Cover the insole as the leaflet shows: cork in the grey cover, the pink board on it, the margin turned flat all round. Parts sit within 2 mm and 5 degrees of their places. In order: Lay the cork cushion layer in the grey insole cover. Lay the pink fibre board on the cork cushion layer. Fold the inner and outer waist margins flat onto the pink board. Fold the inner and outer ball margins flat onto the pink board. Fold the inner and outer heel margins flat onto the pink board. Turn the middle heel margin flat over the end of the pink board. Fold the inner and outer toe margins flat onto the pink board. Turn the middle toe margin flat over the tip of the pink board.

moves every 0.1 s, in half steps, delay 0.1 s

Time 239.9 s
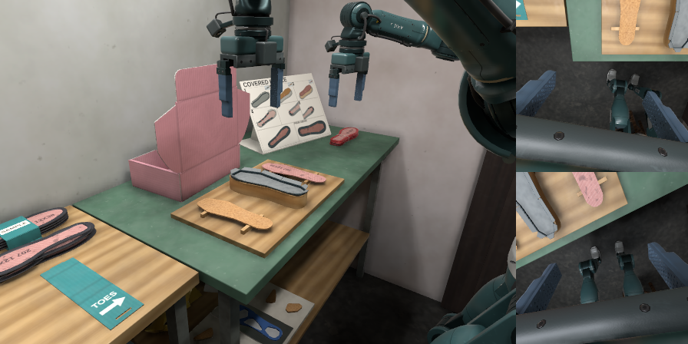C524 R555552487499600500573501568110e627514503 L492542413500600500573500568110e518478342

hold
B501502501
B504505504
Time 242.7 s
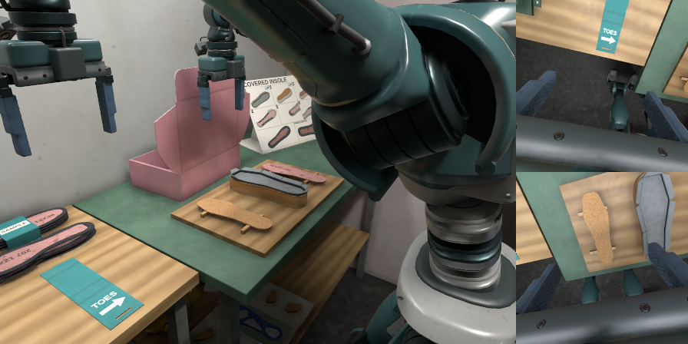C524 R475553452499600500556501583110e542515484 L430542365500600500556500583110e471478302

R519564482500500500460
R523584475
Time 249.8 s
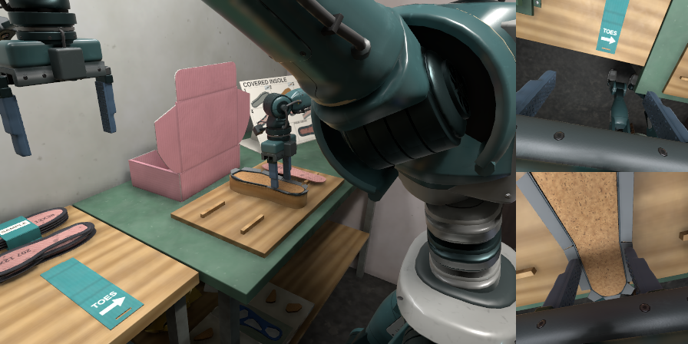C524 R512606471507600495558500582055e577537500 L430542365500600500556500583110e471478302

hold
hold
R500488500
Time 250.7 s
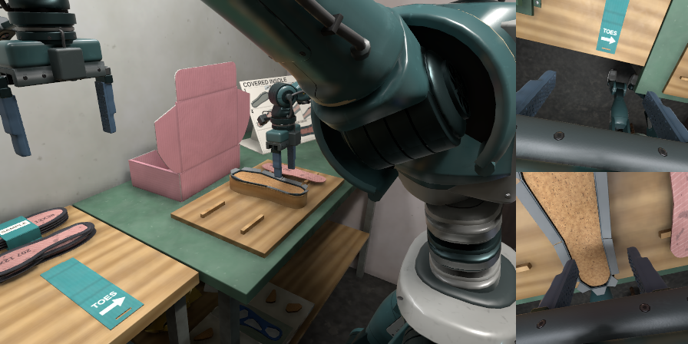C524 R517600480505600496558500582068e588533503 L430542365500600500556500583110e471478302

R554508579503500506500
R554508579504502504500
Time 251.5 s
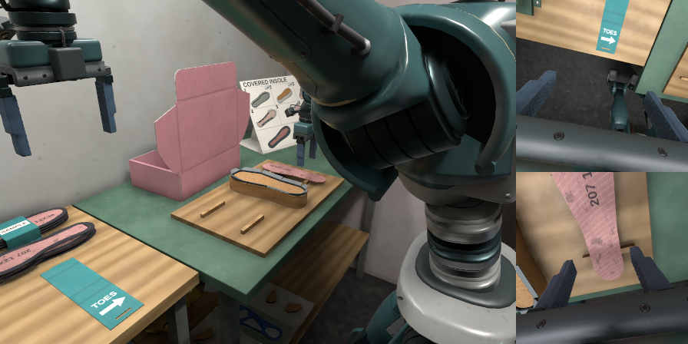C524 R533603504499600500558500581068e607531502 L430542365500600500556500583110e471478302

hold
R499510499
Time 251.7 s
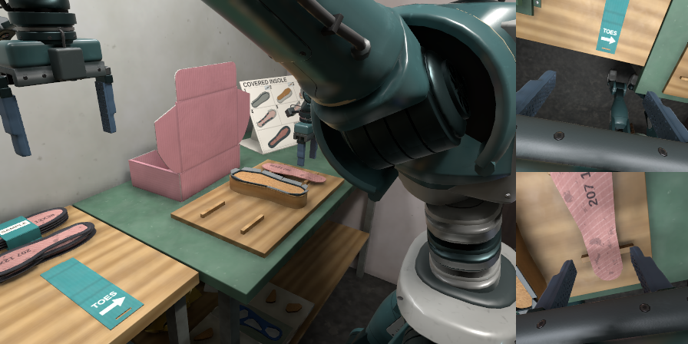C524 R534603504499600500558500581068e607531502 L430542365500600500556500583110e471478302

R500522500500498500500
R499536501
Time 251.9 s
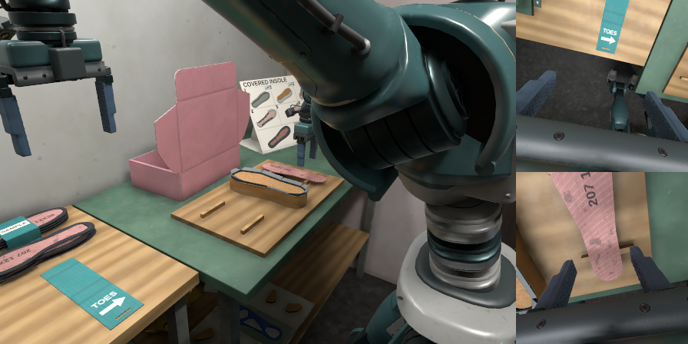C524 R534605504499600500558500581068e607531502 L430542365500600500556500583110e471478302

R499544501
R500542500
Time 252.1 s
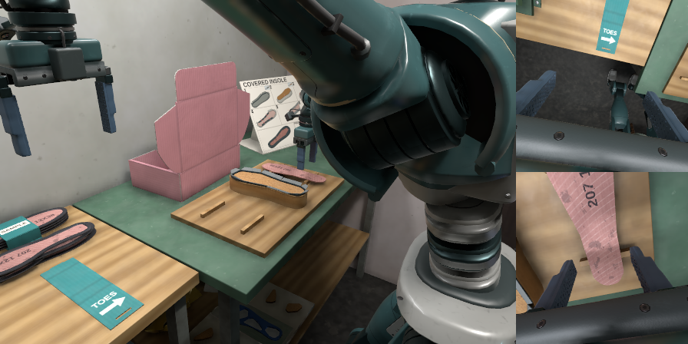C524 R533609504499600500558500582068e606533502 L430542365500600500556500583110e471478302

R501534501e490504501
R500524500
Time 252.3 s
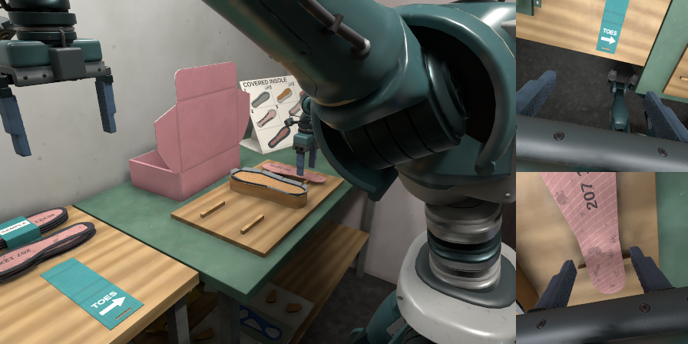C524 R533613504499600500558500582068e605534502 L430542365500600500556500583110e471478302

R499514501
R500508500
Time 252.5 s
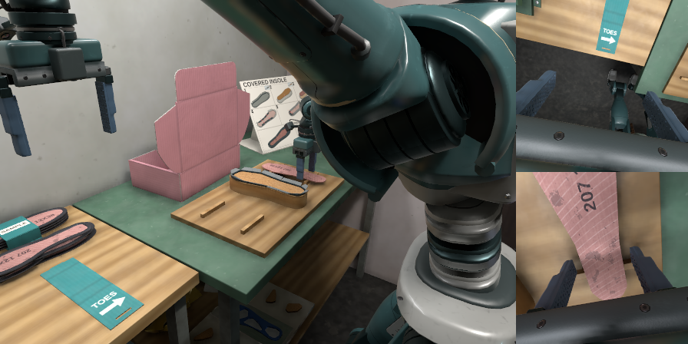C524 R533615504499600500558500582068e604534502 L430542365500600500556500583110e471478302

hold
hold
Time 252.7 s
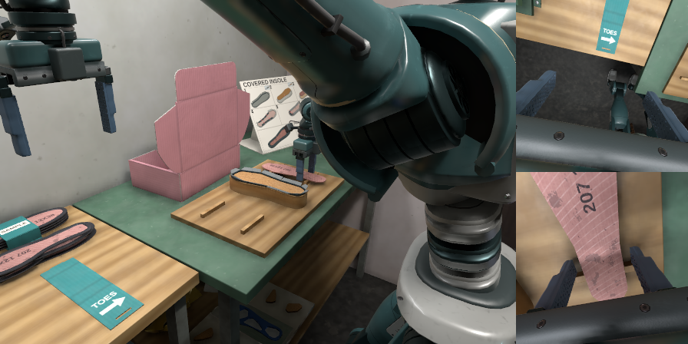C524 R533616505499600500558500582068e604534502 L430542365500600500556500583110e471478302

hold
R500500500500500500477
hold
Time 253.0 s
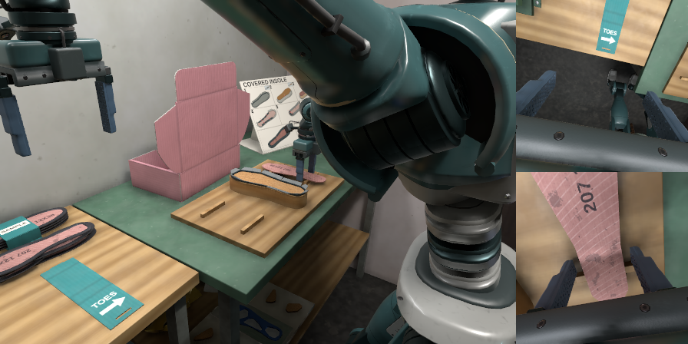C524 R533616504499600500558500582068e604534502 L430542365500600500556500583110e471478302

hold
hold
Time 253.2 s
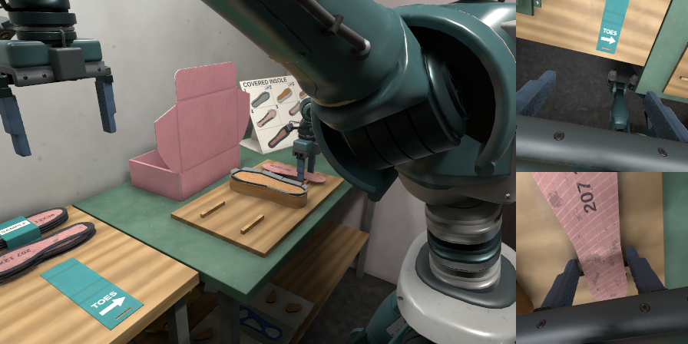C524 R533616505499600500558500582050e604534502 L430542365500600500556500583110e471478302

hold
hold
R500494500500500500495
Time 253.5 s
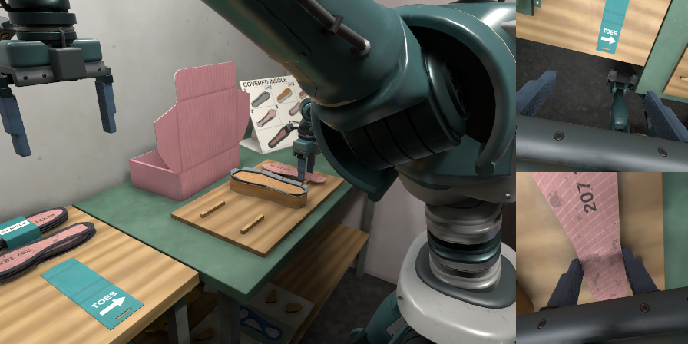C524 R533616505499600500558500582049e604534502 L430542365500600500556500583110e471478302

R500486500
R496472496
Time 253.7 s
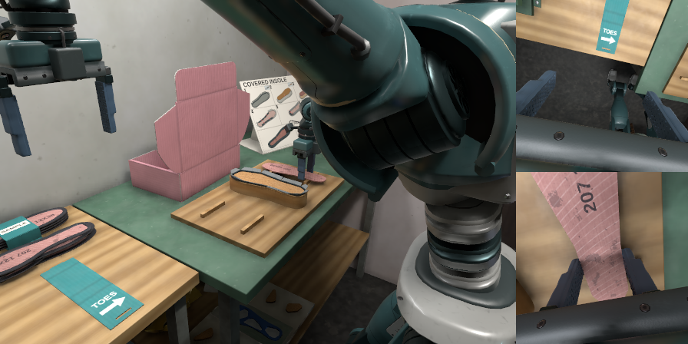C524 R533615504499600500558500582049e605534502 L430542365500600500556500583110e471478302

R492458489
R484446474
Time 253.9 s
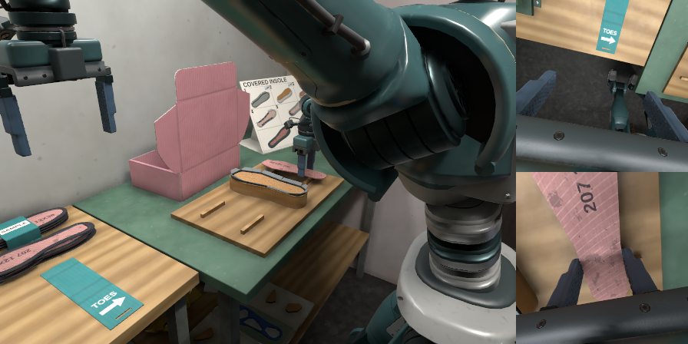C524 R533610503499600500558500582049e605532502 L430542365500600500556500583110e471478302

R474442461499500499500
R466446450497500497500
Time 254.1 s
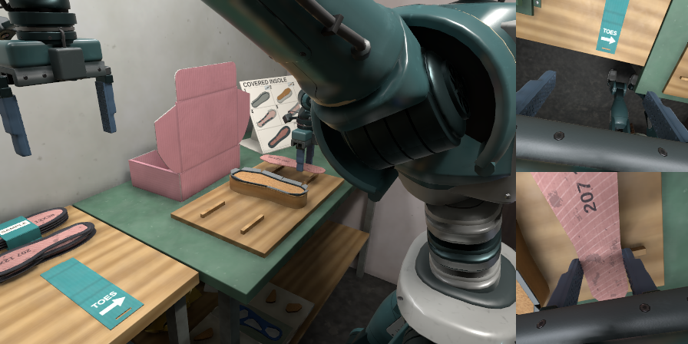C524 R530604499499600500558500582049e604531502 L430542365500600500556500583110e471478302

R462454443497500497500
R459472437497500494500
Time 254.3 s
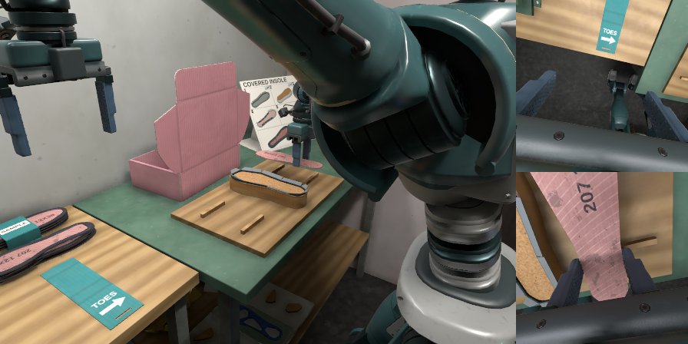C524 R526599493500600499558500582049e600531503 L430542365500600500556500583110e471478302

R453490431
R451502428497500497500
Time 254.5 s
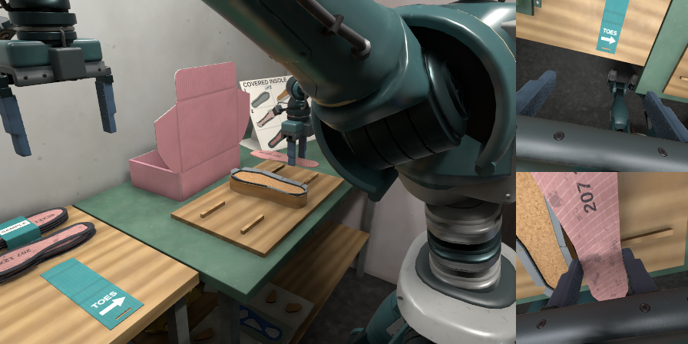C524 R523597487502600499558500582049e596531503 L430542365500600500556500583110e471478302

R451506428497500497500
R460506438497500497500e435504493
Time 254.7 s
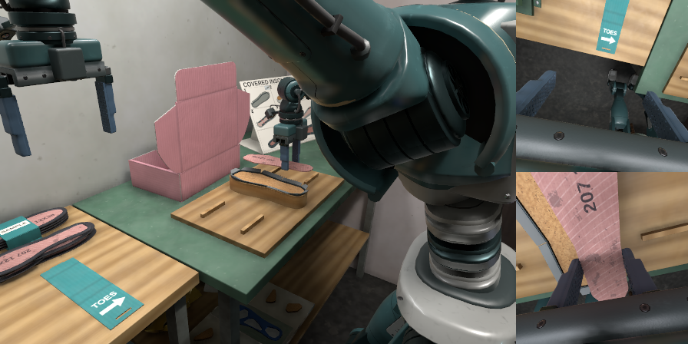C524 R516598478504600497558500582049e585534502 L430542365500600500556500583110e471478302

R470504454497500497500e452502493
R481502474
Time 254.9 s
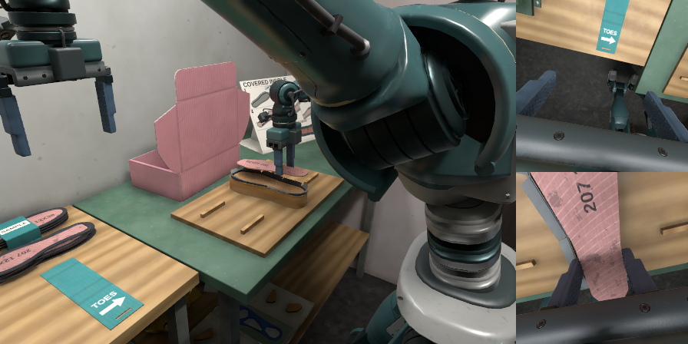C524 R513599472505600497558500582049e579534501 L430542365500600500556500583110e471478302

R493502490
hold
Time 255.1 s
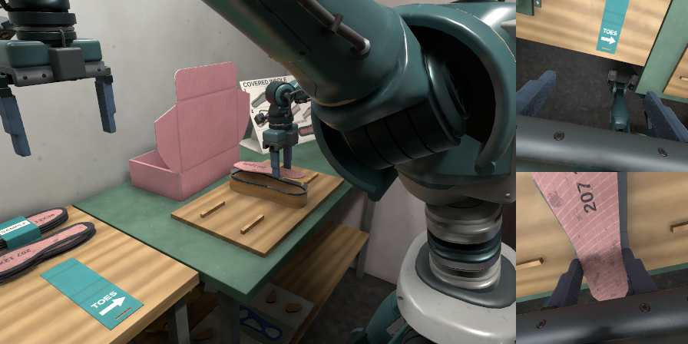C524 R512599471505600496558500582049e578534501 L430542365500600500556500583110e471478302

hold
hold
R500504500
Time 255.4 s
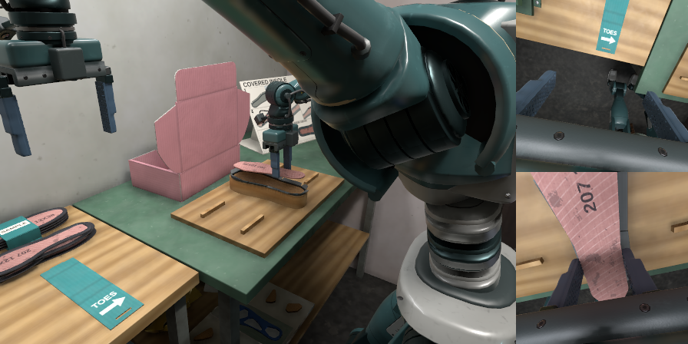C524 R512599471505600496558500582049e578534501 L430542365500600500556500583110e471478302

R501510501
R501516501
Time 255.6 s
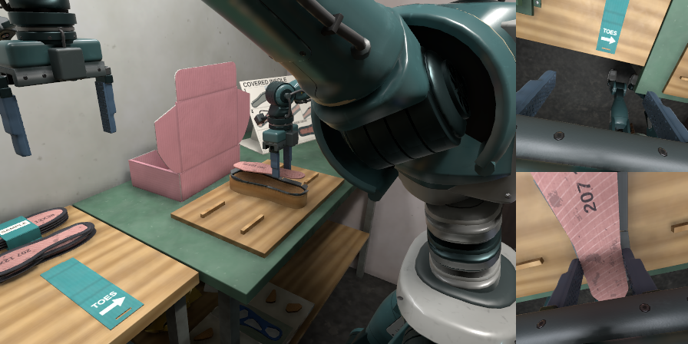C524 R512599471505600496558500582049e578534501 L430542365500600500556500583110e471478302

R500520503
R499520501501500499500
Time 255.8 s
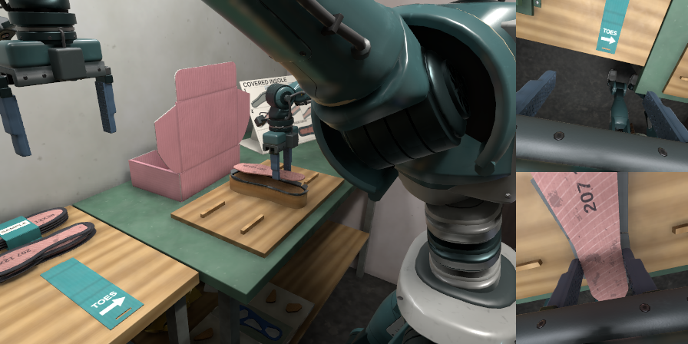C524 R512601471505600496558500582049e578535501 L430542365500600500556500583110e471478302

R499518499
R499514499
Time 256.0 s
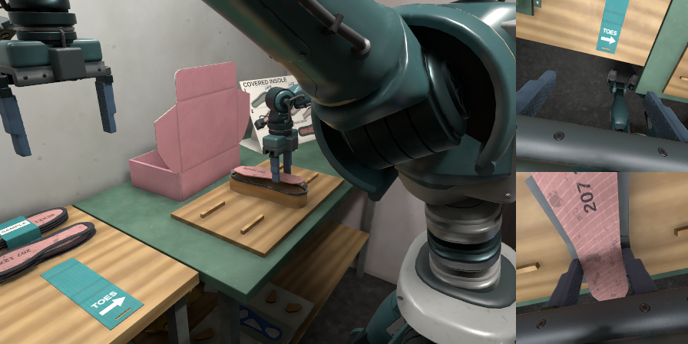C524 R512603471506600496558500582049e578536501 L430542365500600500556500583110e471478302

R500512500
R500510500
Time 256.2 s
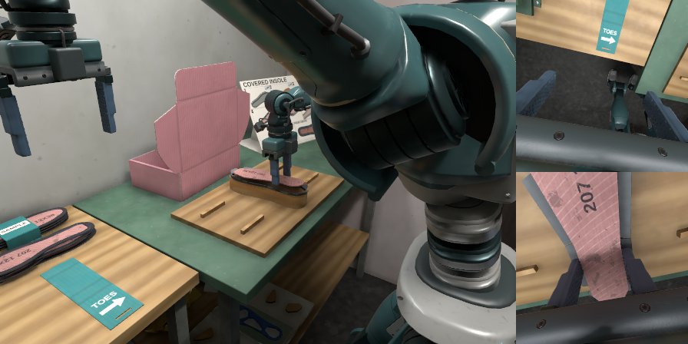C524 R512605471506600497558499582049e577537500 L430542365500600500556500583110e471478302

R500508500
hold
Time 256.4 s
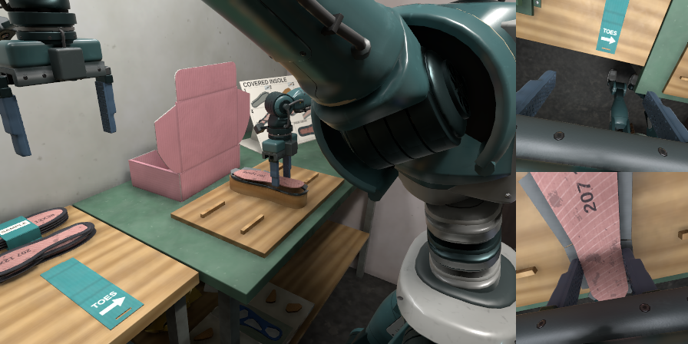C524 R512606471506600497558499582049e577537500 L430542365500600500556500583110e471478302

hold
hold
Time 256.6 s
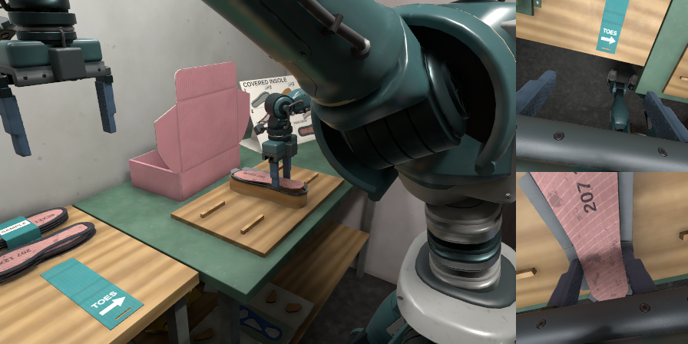C524 R512606471506600497558499582049e577537500 L430542365500600500556500583110e471478302

R500500500500500500510
R500500500500500500506
hold
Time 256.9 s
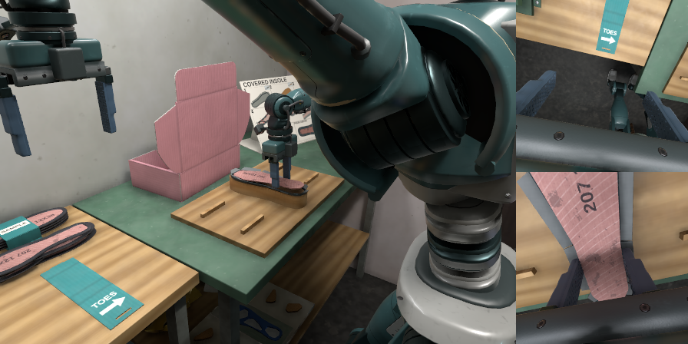C524 R512606471506600497558499582053e577537500 L430542365500600500556500583110e471478302

hold
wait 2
R500496500
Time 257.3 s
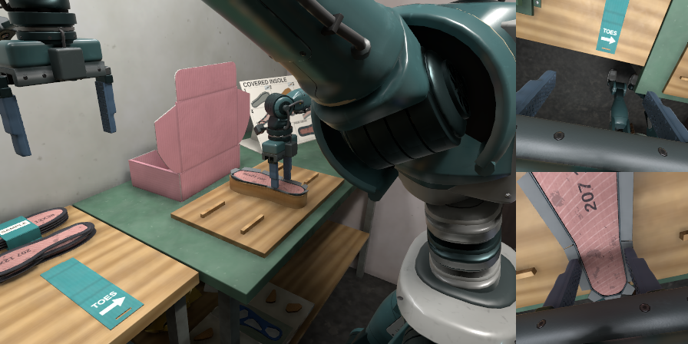C524 R512606471506600497558499582055e577537500 L430542365500600500556500583110e471478302

R500494500500500500537
R501494499
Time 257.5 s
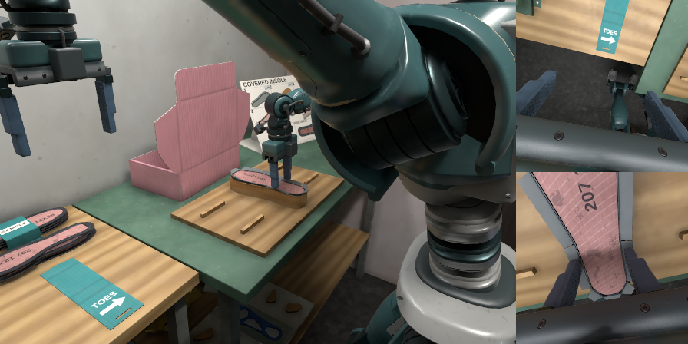C524 R512606471506600497558499582057e577537500 L430542365500600500556500583110e471478302

R506496497500500503500
R507496496503500506500
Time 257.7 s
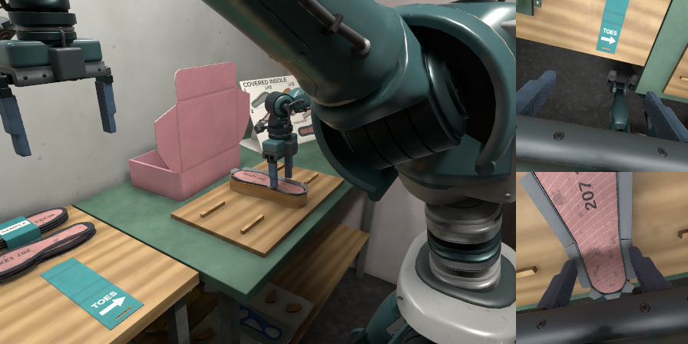C524 R512605471505600497558500582075e578537501 L430542365500600500556500583110e471478302

R506498494503502506500
R506498494503502506500
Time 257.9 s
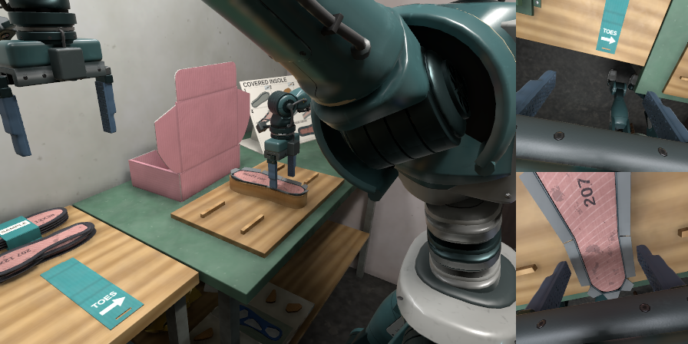C524 R513605470503600498558500581092e579537501 L430542365500600500556500583110e471478302

R506500494503500506500
R506510497
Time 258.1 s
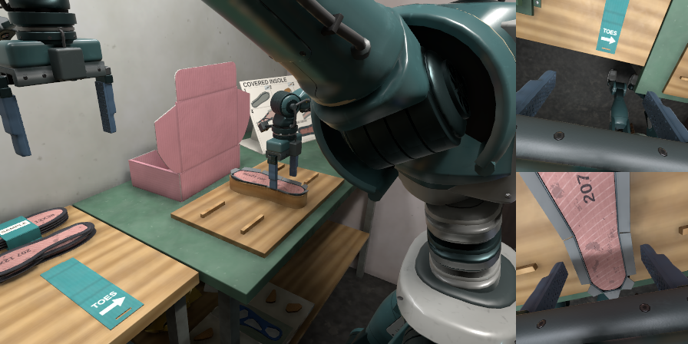C524 R513605470500600499558501581092e581537501 L430542365500600500556500583110e471478302

R504520499
R500524500
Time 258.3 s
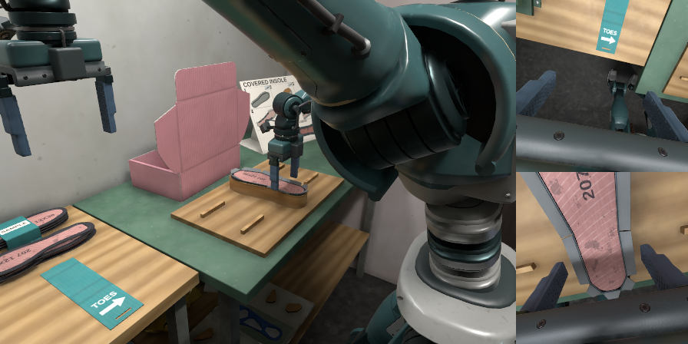C524 R514606469500600499558501581092e581537501 L430542365500600500556500583110e471478302

R499520499501500501489
hold
